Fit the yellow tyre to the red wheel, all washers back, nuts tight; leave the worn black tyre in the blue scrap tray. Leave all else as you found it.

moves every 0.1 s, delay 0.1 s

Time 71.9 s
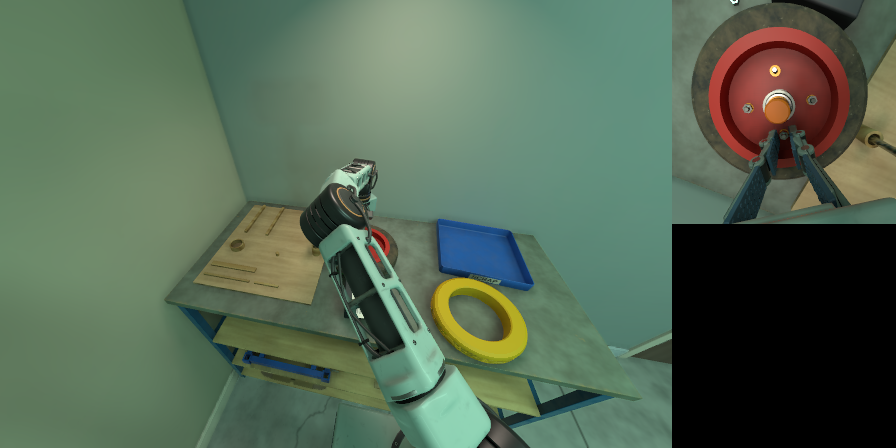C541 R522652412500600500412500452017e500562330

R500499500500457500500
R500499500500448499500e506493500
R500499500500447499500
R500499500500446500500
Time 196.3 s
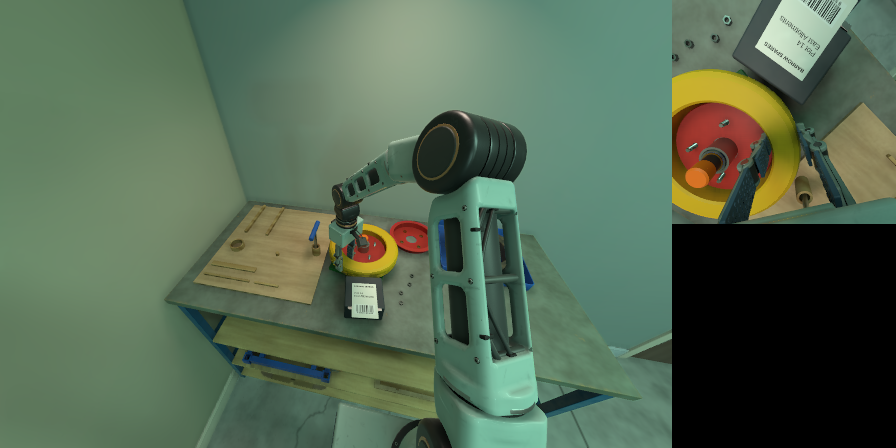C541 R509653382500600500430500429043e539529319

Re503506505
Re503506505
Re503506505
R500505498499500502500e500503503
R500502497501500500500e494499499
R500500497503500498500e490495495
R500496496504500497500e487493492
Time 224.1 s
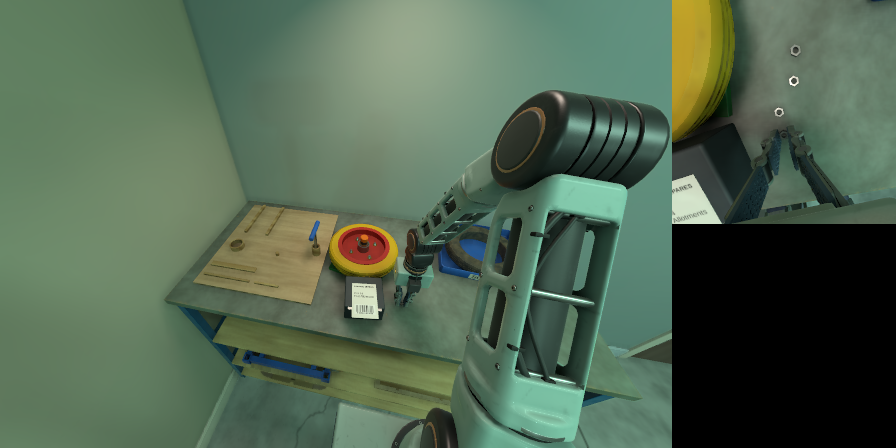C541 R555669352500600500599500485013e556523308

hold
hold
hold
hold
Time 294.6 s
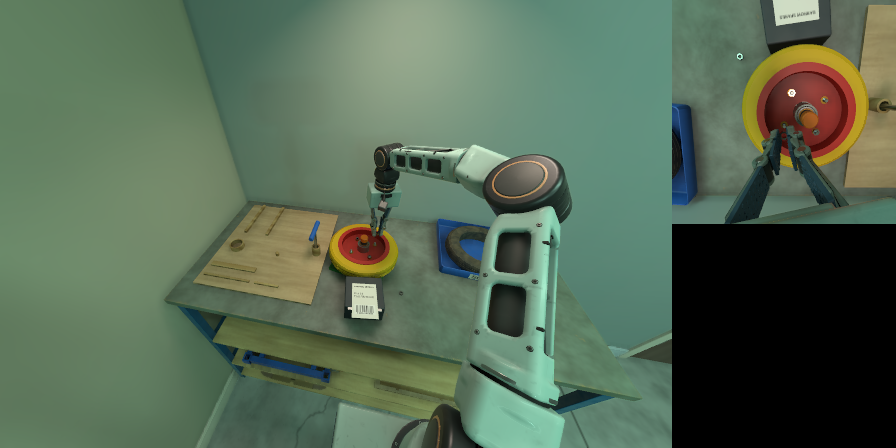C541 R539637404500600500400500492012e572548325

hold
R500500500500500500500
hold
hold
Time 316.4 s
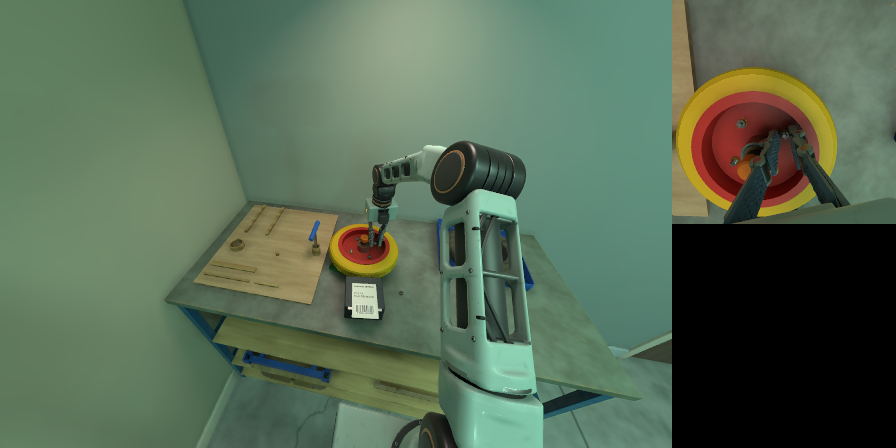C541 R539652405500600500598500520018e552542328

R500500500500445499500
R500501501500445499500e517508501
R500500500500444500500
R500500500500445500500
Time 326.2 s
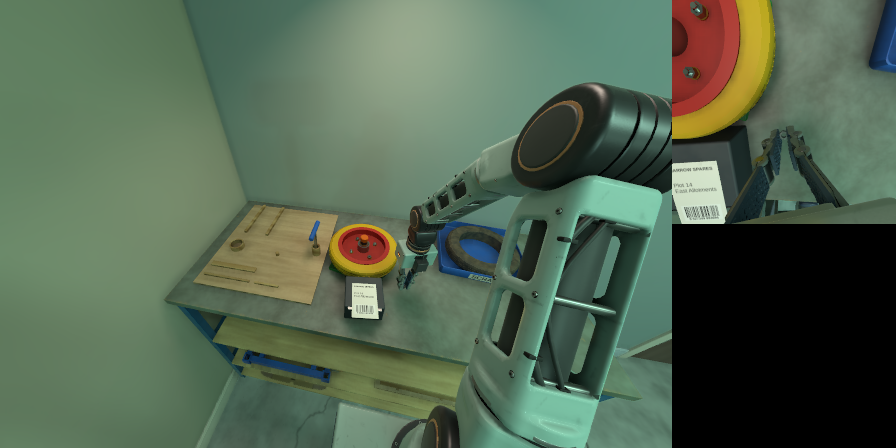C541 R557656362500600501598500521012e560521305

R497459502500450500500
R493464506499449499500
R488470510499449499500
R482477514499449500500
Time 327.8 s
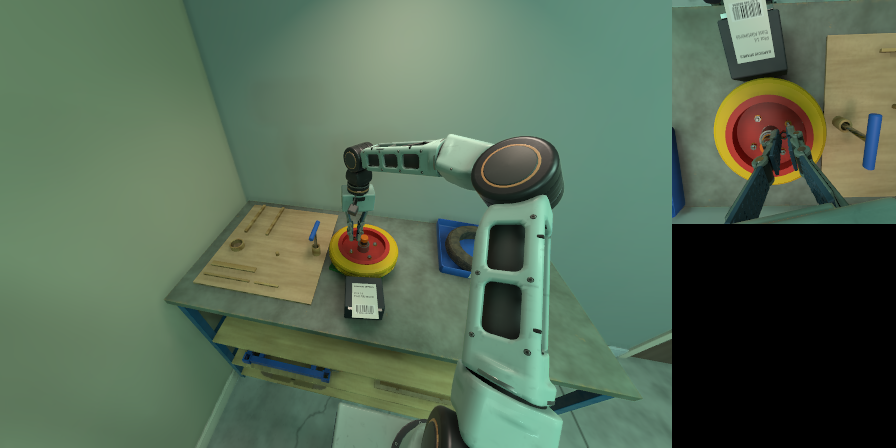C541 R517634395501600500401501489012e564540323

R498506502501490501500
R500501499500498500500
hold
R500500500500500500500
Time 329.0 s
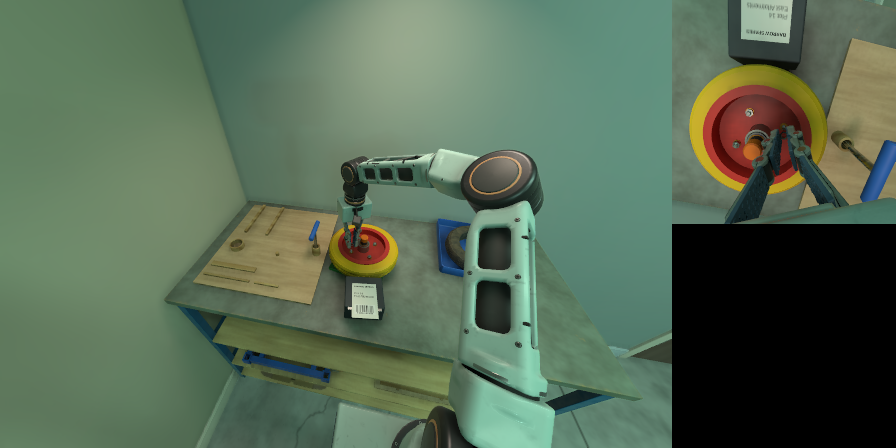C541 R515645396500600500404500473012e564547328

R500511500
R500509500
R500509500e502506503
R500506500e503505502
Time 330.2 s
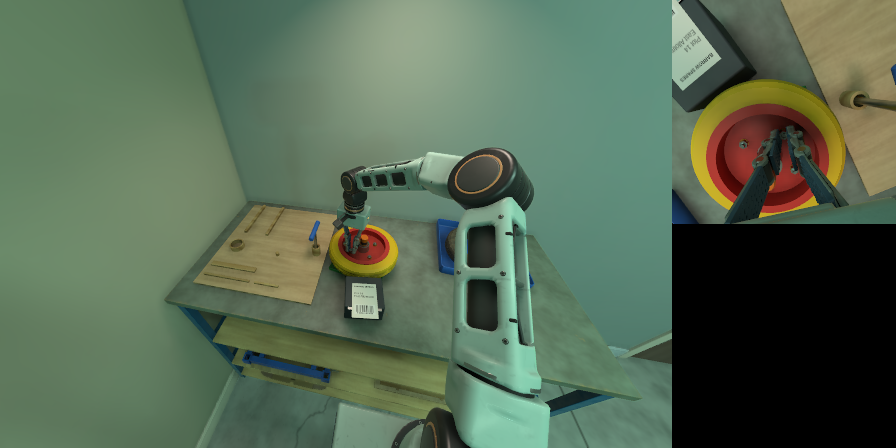C541 R515651396500600500414500551012e560546329

R500501500500552500500e490492497
R500501500501552500500
R500501500501553501500
R500501500500552501500
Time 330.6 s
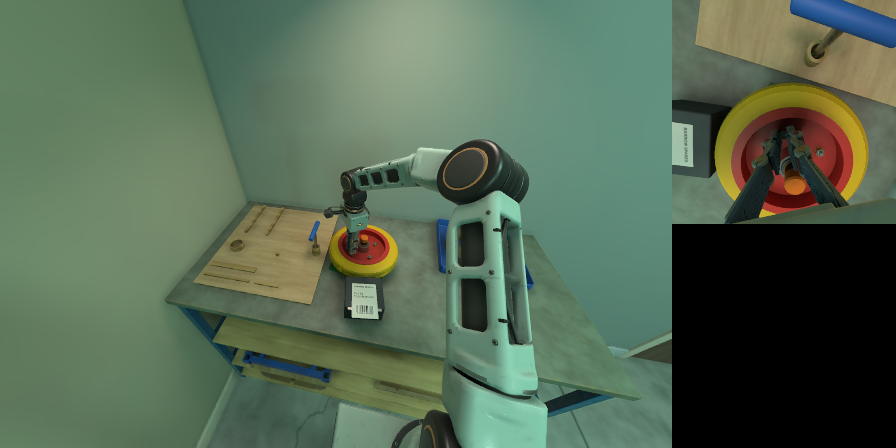C541 R515651396500600500476500597012e554542328

R500501500500552500500
R500501500500552500500
R500501500500553500500
R500501500500553500500
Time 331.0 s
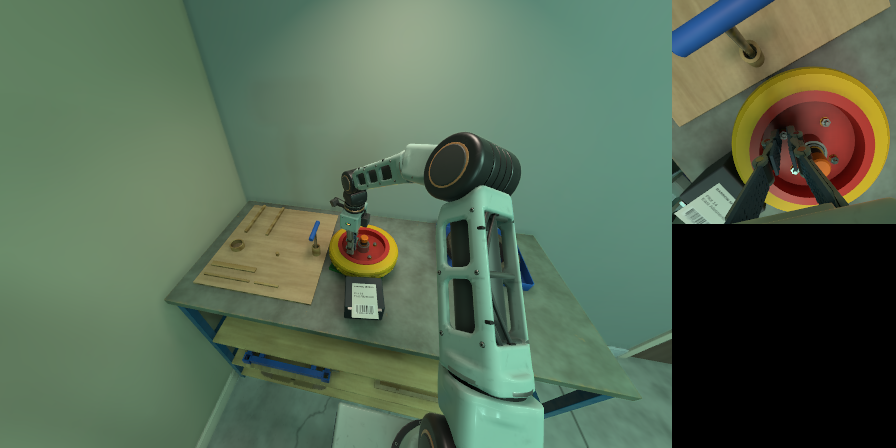C541 R515651396500600500551500586012e548539326

R500501500500553500500
R500501501500553500500
R500501501500553501500
R500501501501553501500
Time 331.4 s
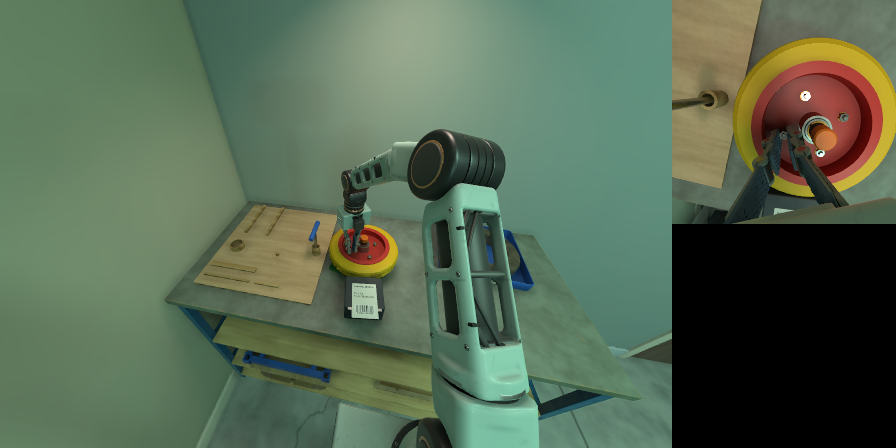C541 R515652396500600500597500523012e541537325

R500501501501552500500e488498497
R500501501500552500500
R500501501500553501500
R500501501501553500500
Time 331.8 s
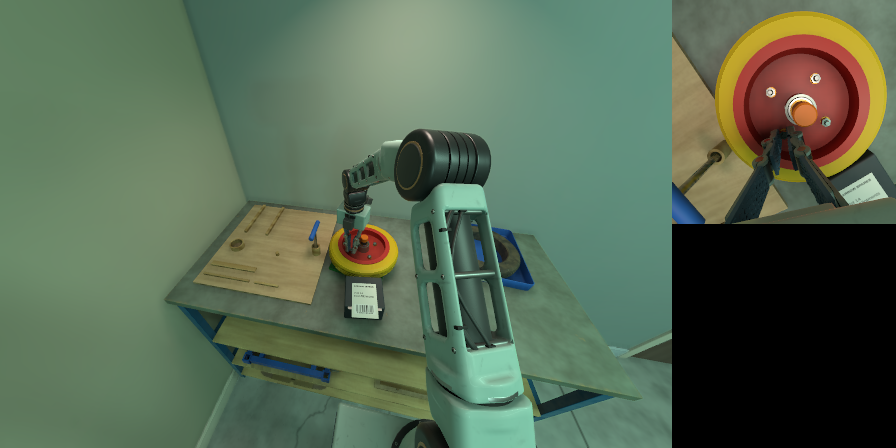C541 R515651396500600500585500447012e535535324

R500501501501552500500
R500501501501552500500
R500501501500552500500
R500501501501553500500
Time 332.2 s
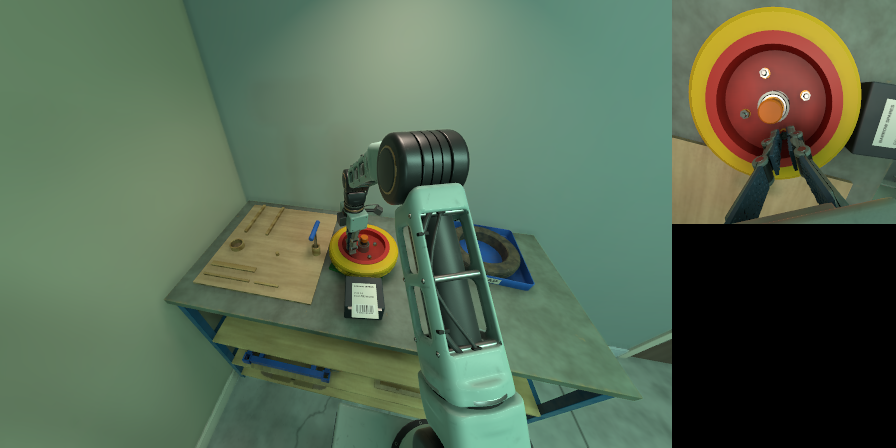C541 R515651396500600500523500403012e528535323

R500501501501553500500
R500501501501552500500
R500501501501552500500
R500501501501553500500
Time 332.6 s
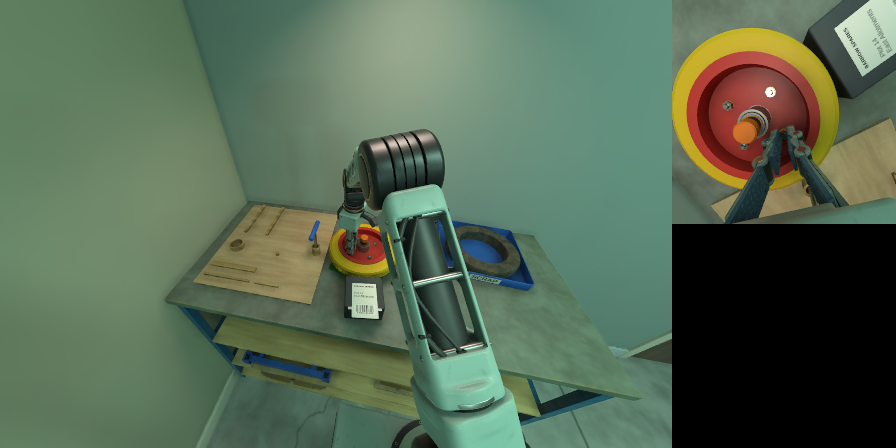C541 R515651396500600500447500415012e521535322

R500501501501553500500
R500501501501549500500
R500501501501530500500
R500501501501511500500
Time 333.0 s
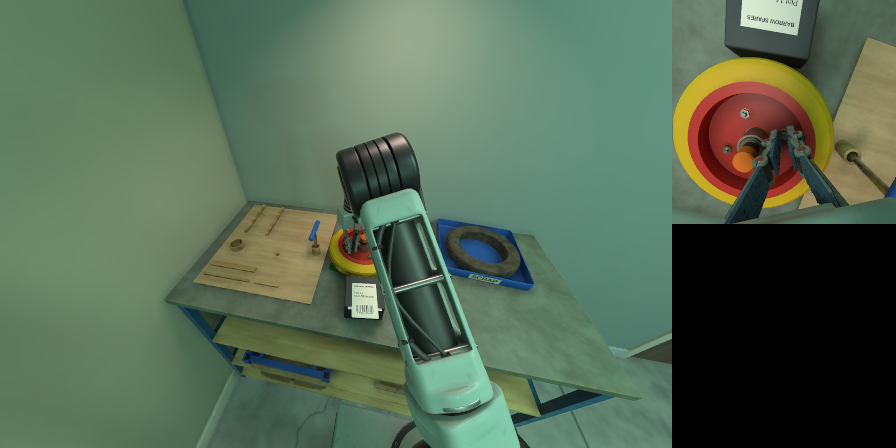C541 R515651396500600500404500472012e514537321

hold
hold
R500501500501499500510
R500501500501494500507
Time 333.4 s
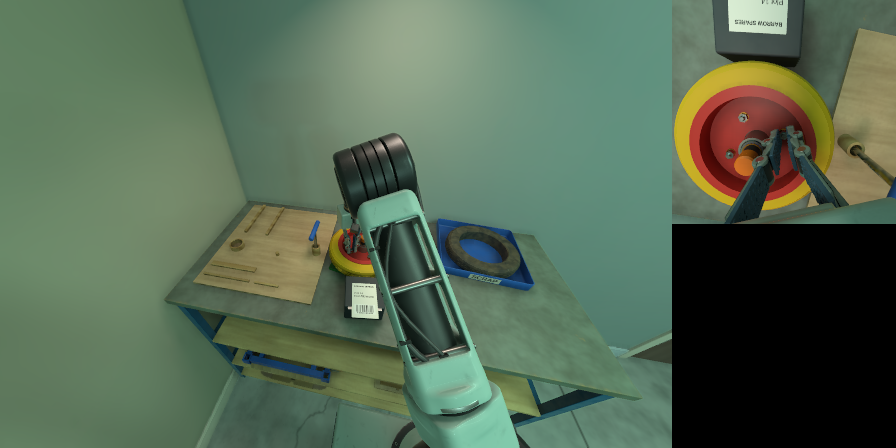C541 R515651396500600500403500476012e513537321

R500500500500475500500
R500499500500455500500
R500500500500446500500e520495503
R500501499500445499500
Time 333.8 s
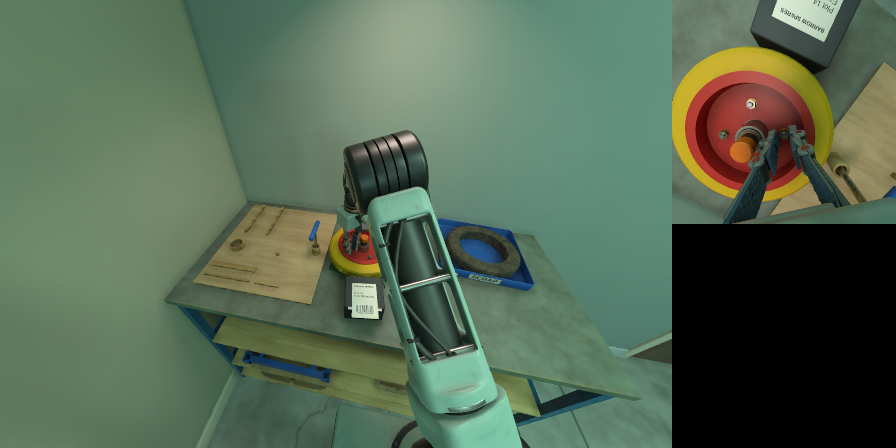C541 R515651396500600500423500436019e516536321

R500500500500444499500
R500500500499444500500
R501499500499444500500
R501500500500444500500
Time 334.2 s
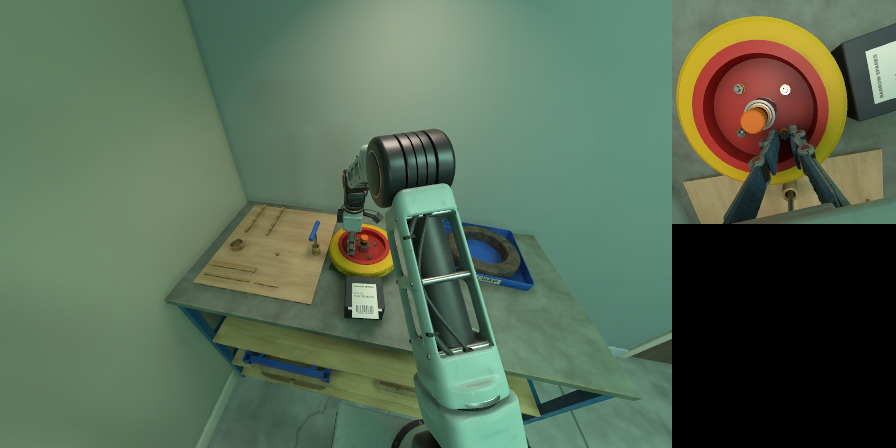C541 R515652396500600500496500400019e524535322

R499500500500444500500
R500500500500445500500
R500500500500444500500
R500500500500444499500
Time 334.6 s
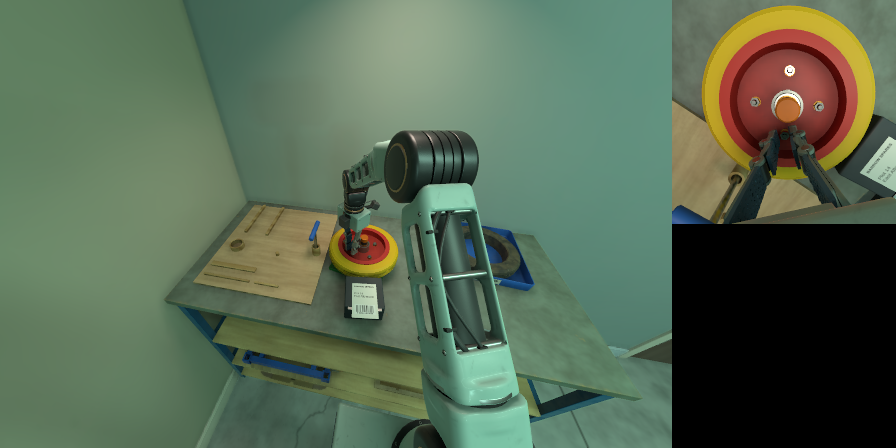C541 R515652396500600500572500430019e531535323

R500500500500444499500
R500500500500444500500
R501500500499444500500e520505504
R500501500500444499500
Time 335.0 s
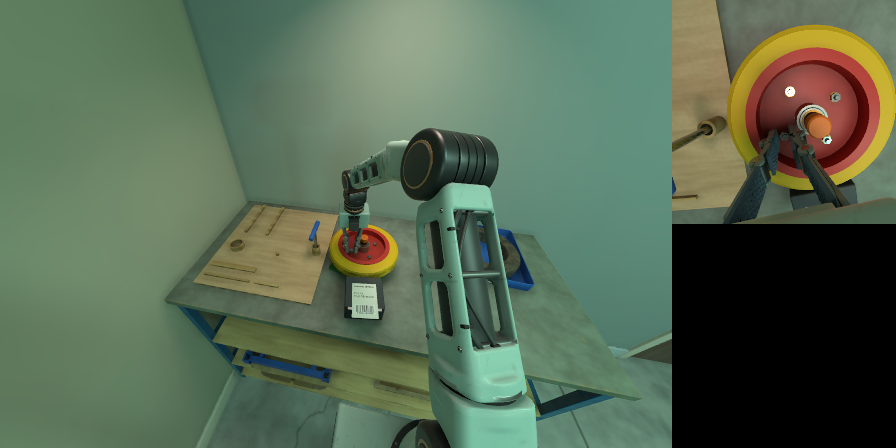C541 R515651396500600501600500507019e537536324

R500501500500445500500
R500500499500445500500
R501500500500445499500
R500500500500445499500
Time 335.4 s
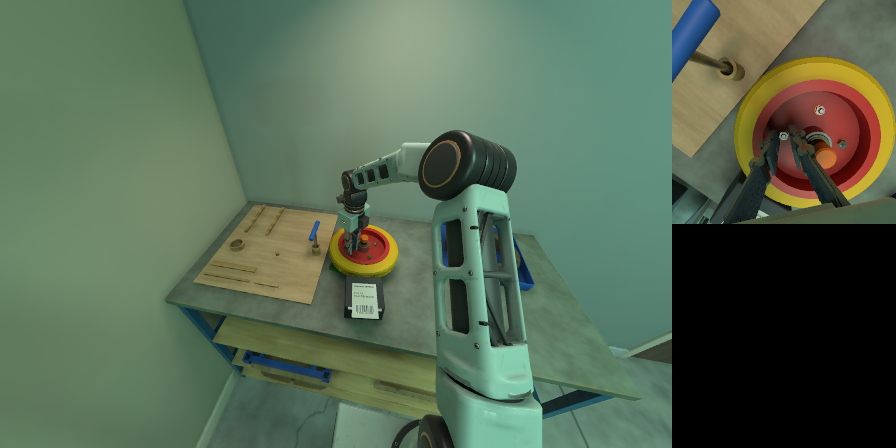C541 R515651396500600501562500578019e545538325

R499500501500444500500
R500500500500444500500
R500501500500444499500e518510504
R500501500500445499500
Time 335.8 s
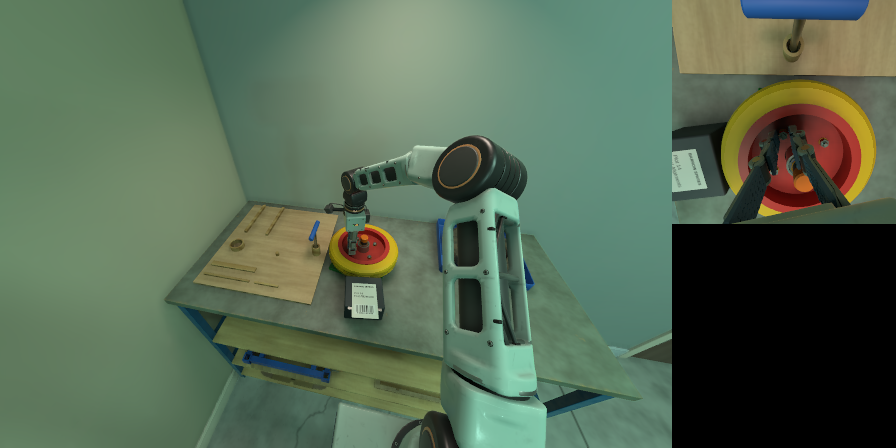C541 R515651396500600501483499599019e551540327

R500500500500445500500
R500500500500444500500
R500500500500444499500
R500500500500445499500
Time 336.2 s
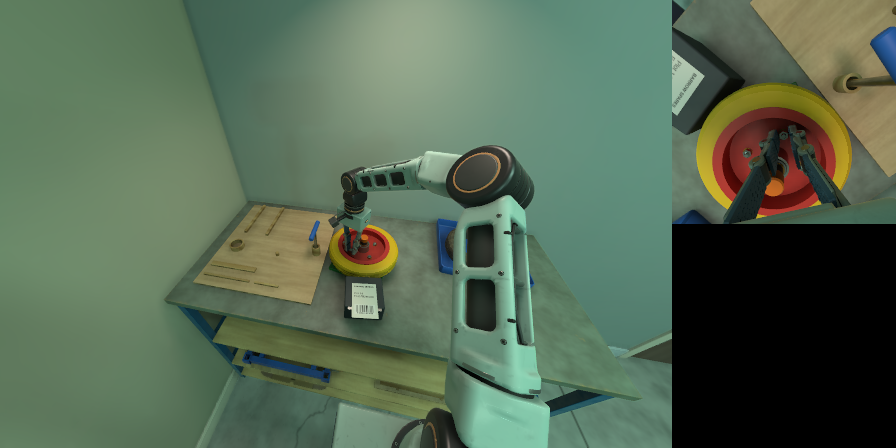C541 R515652396500600501416500554019e558545328

R500500500500444500500
R500500500500448500500
R500500500500467500500
hold
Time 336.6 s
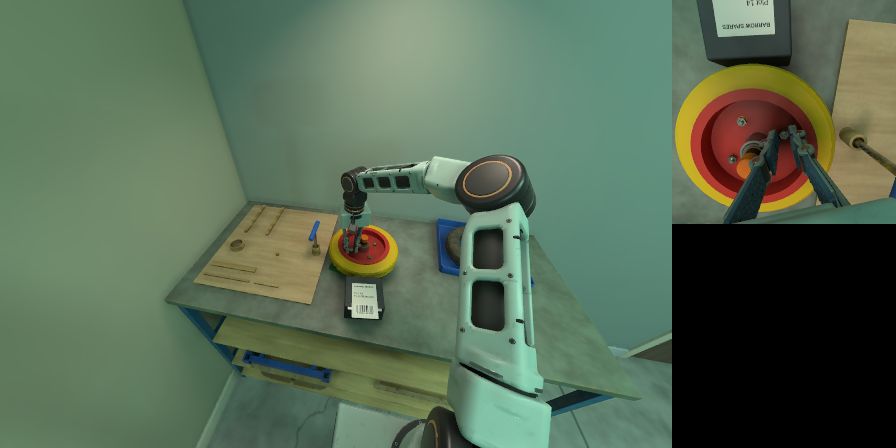C541 R515651396500600501402500480019e563549329

hold
hold
R500501500500501500495
R500501500500505500481
R500500500500525500500e496498500
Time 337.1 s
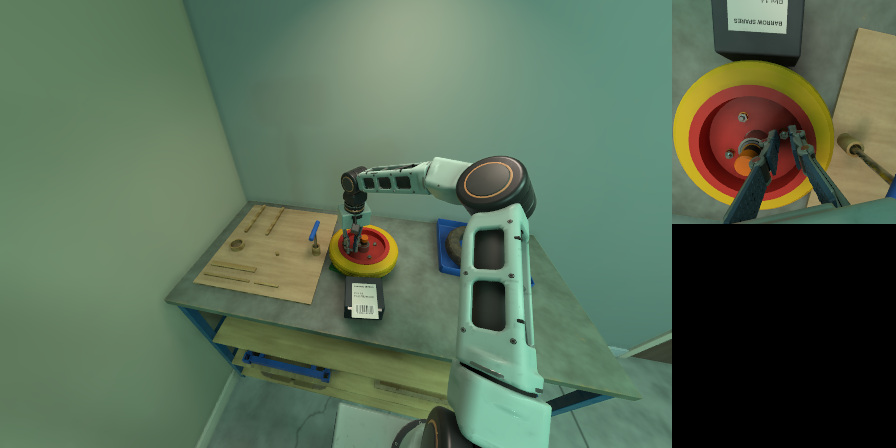C541 R515651396500600501403500476016e564550329

R500500500500545500500
R500500500500554500500
R500500500500556500500
R500500500500555501500
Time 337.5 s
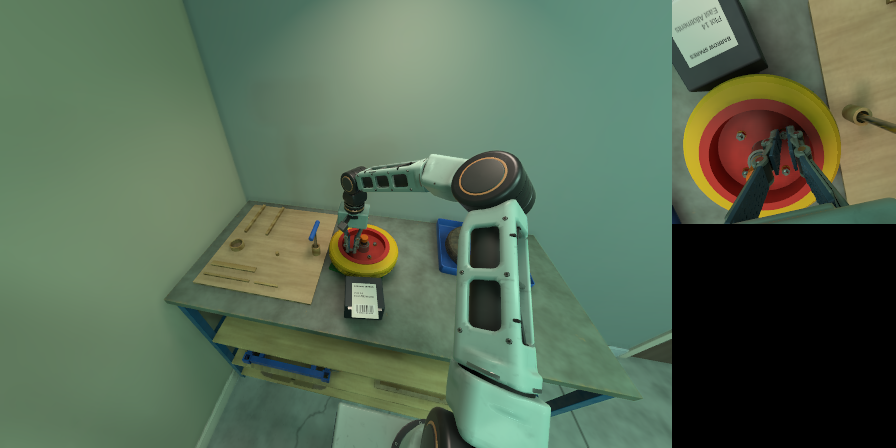C541 R515651396500600501405500532012e561547329

R499500500500556501500
R499500500500555501500
R499500500500556501500
R499500500500555500500e488493498
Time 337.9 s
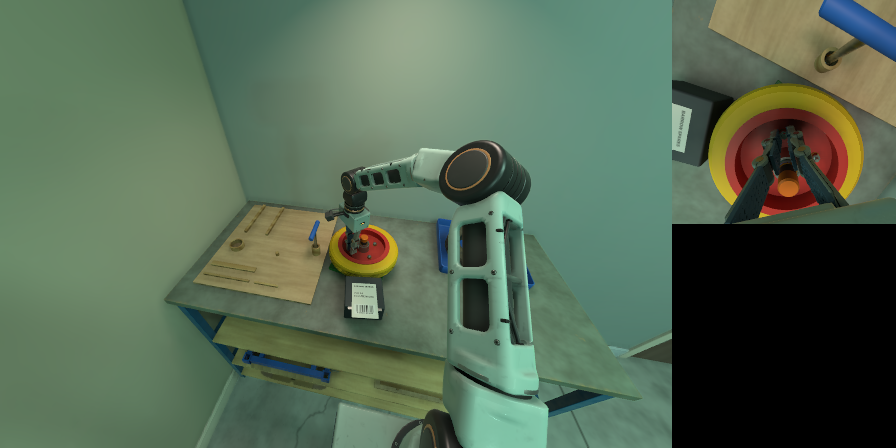C541 R515651396500600500460500592012e554542327

R499500500500556500500
R499500501500555501500
R499500501500556501500
R499500501500556501500
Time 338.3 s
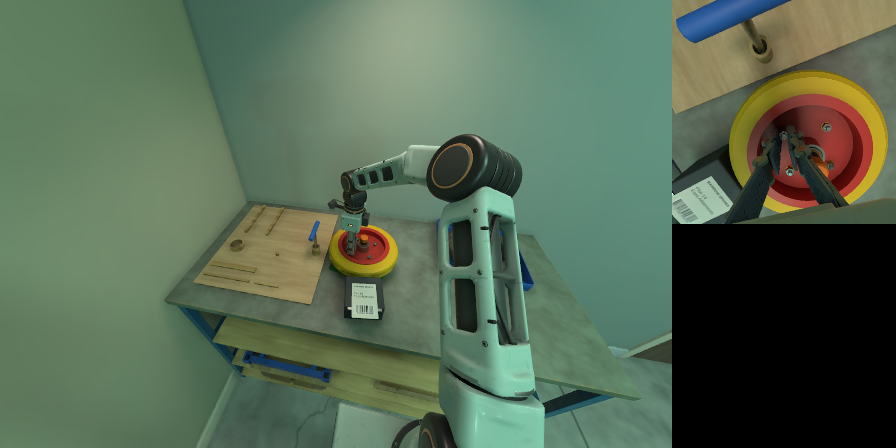C541 R516652396500600500541500591012e548539327

R499500501501555500500
R499500501501555500500
R499500502501556501500
R500500502501556501500
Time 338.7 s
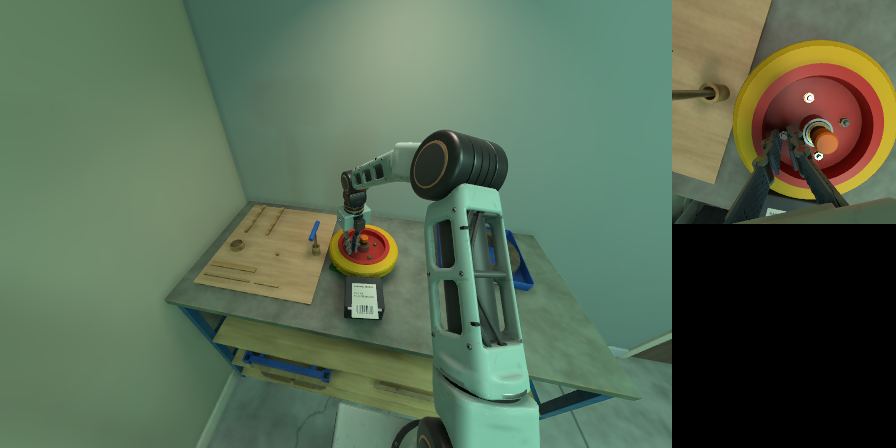C541 R515652396500600500595500531012e541537325

R500500502501555500500
R500500502501555500500
R500500501501556500500
R501500501501556500500
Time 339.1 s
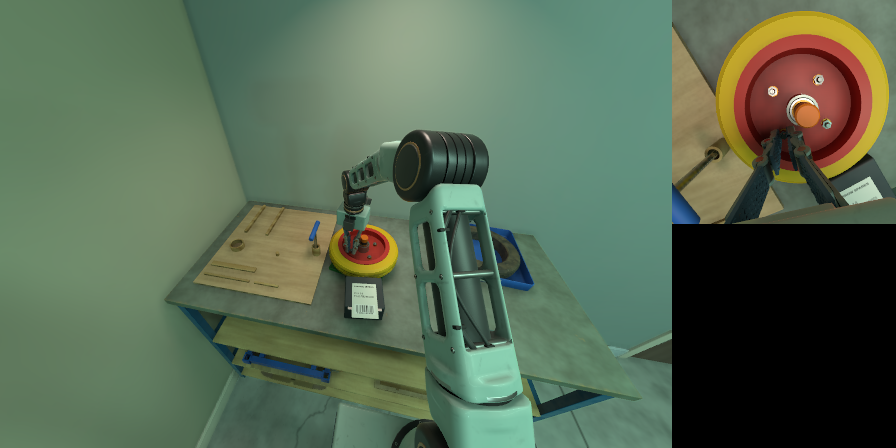C541 R515652396500600500587500451012e534535324

R501500501501556500500
R501500501501557500500e487500497
R501500501501556500500
R501500501501556500500
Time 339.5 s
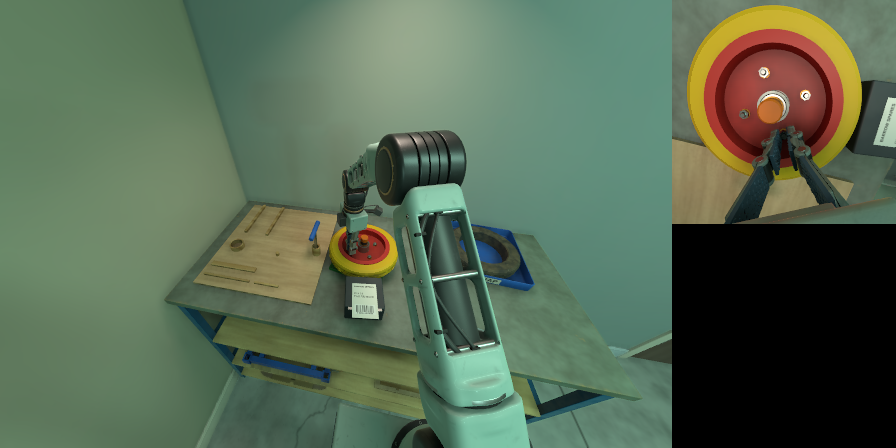C541 R515652396500600500522500402012e527535323

R501500500501555500500
R501500500501556500500
R501500500501556500500
R501500500501556500500
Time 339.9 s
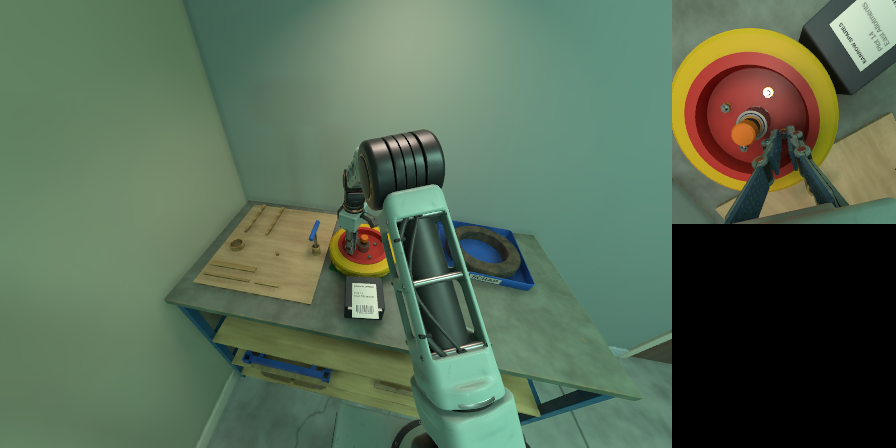C541 R515652396500600500442500418012e520536322

R501500500501552500500
R501500499500532500500
R500500499500512500500
hold
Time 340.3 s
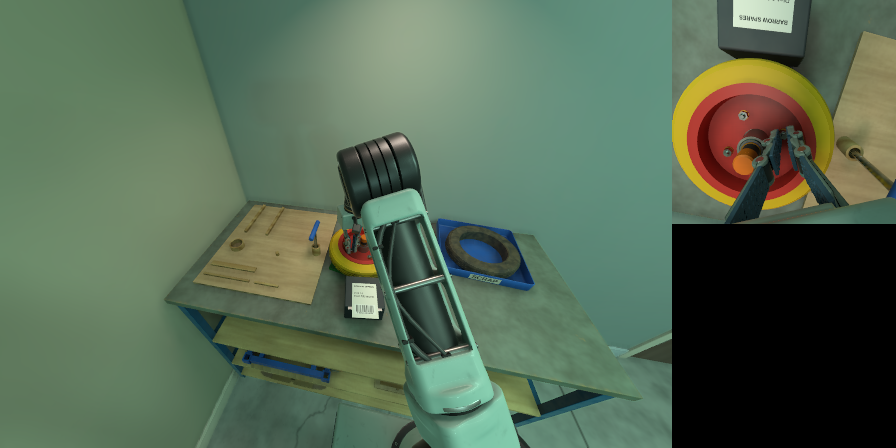C541 R515652396500600500403500474012e514537321

hold
R500500500500499500510
R500500500500494500506
R500499500500475500500
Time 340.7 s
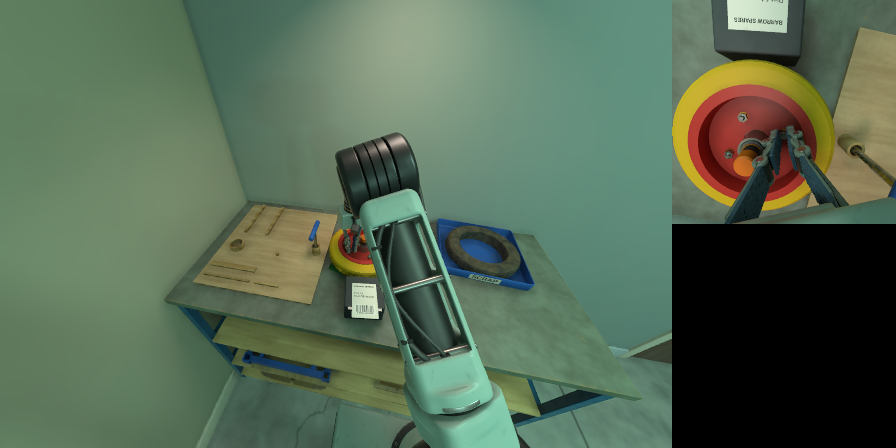C541 R515652396500600500403500476013e514537321

R500499501500456499500
R498499502500445500500
R500501500500443500500
R501500500500445500500
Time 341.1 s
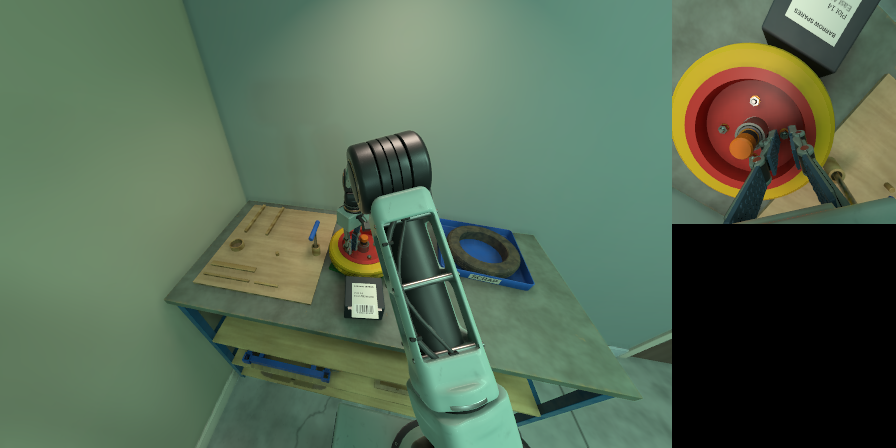C541 R515652396500600500431500428018e518536321

R500500500500445500500
R499500500500444500500
R500500500500445499500e519499503
R500500500500444499500
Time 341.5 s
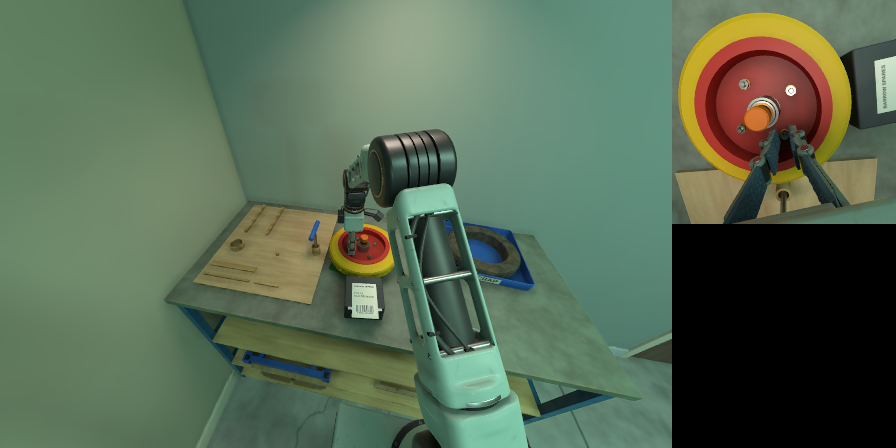C541 R515652396500600500507500400018e525535322

R500500500500445500500
R500500500499445500500
R500500500499445500500
R500500500500444500500
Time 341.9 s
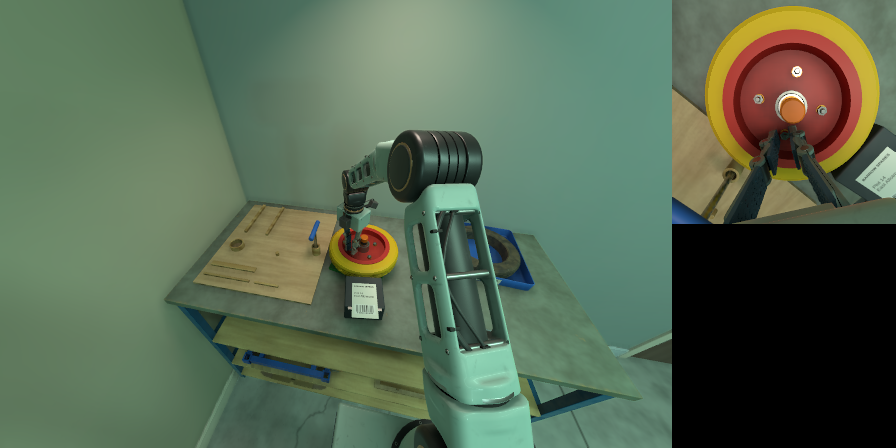C541 R515652396500600500578500438018e533535324

R501500500500444500500
R500500500500445500500
R500500500500445500500
R500500499500444499500
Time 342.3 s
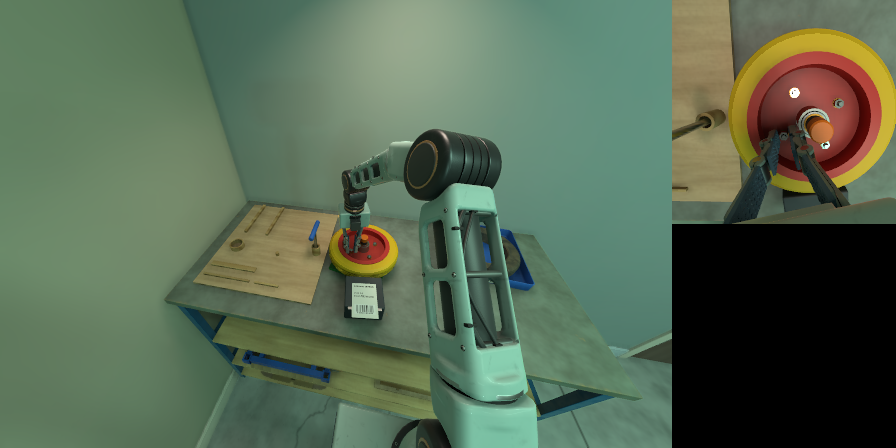C541 R515652396500600500599500517018e540536325

R500500499500444499500
R500500500500444500500
R500501500500445500500
R500501500500445499500e518509505
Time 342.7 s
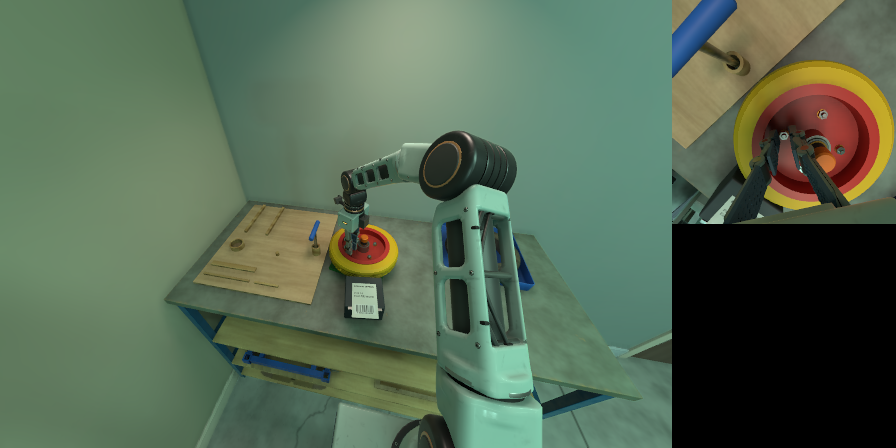C541 R515651396500600501553500585018e547538326

R500500500500444499500
R500500501500444500500
R500500500500445500500
R500500499500444500500
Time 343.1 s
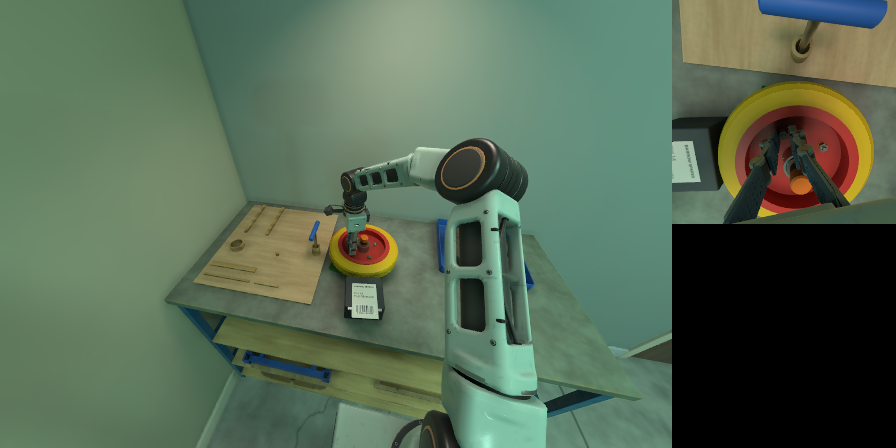C541 R515652396500600501474500596018e554542327

R500500499500444499500
R500501500500444499500
R500500500500445500500
R501500500500444500500
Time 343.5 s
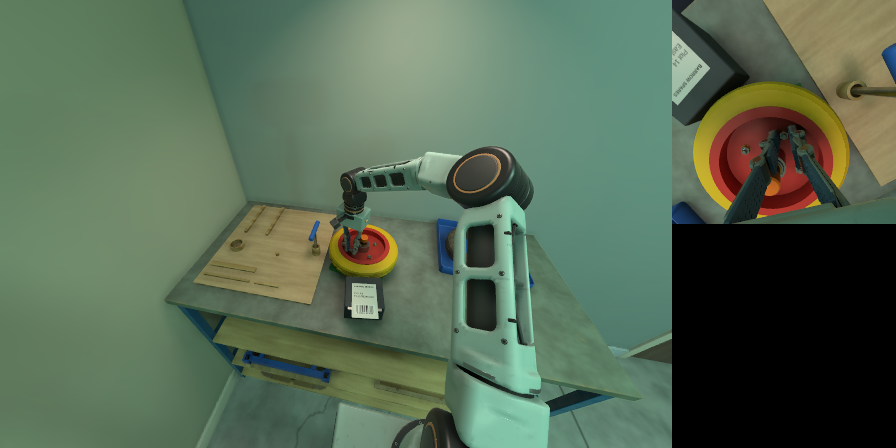C541 R515652396500600501411500545018e559546329

R500500500500448499500e513513504
R499501500500468499500
R500500500500488500500
hold
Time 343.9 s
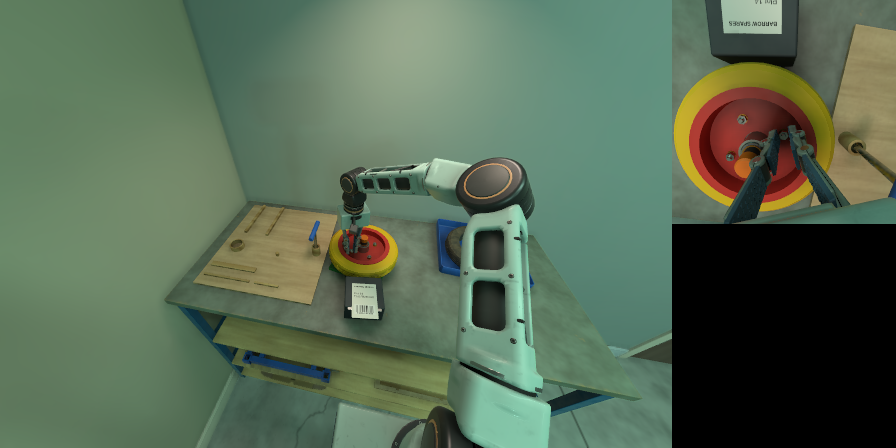C541 R515652396501600500403501477018e565551330

hold
R500500501500501500496
R500500501500506500482
R500500500500525500500
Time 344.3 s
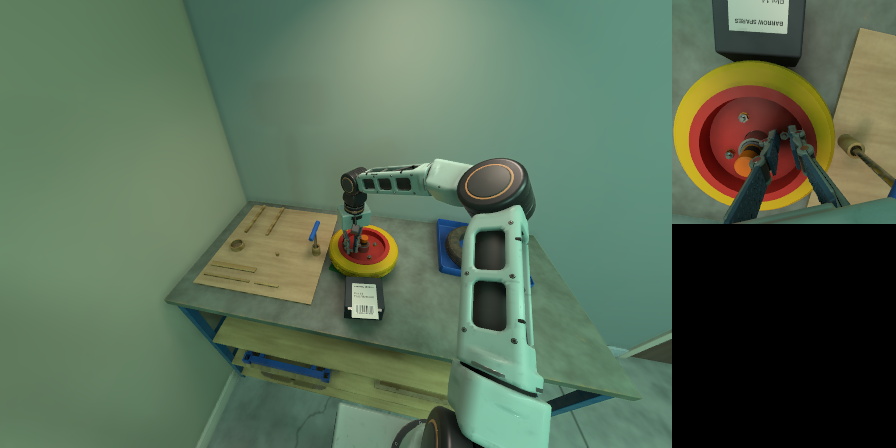C541 R516652396500600501403500476018e565551330

R500500500500545500500
R500500500500554501500
R500500500500555501500
R500500500500556500500
